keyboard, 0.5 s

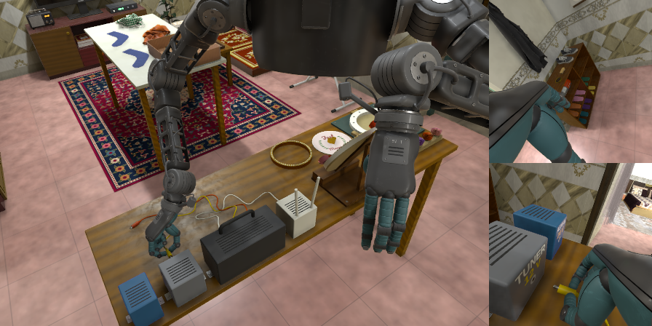R -276 858 625, 18 94 -29, -86 0 -52, 1, tips 18 34 106, 19 56 108, 7 45 63, -10 43 55. L 178 427 376, 0 100 0, 26 0 96, 96, tips 15 12 123, 21 -106 124, 4 -106 125, -13 -107 122. Base. Camera 891, -4 64 77, 100 6 0

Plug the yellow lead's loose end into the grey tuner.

R> d17 s25 q1 x1 index 0 -1 -1
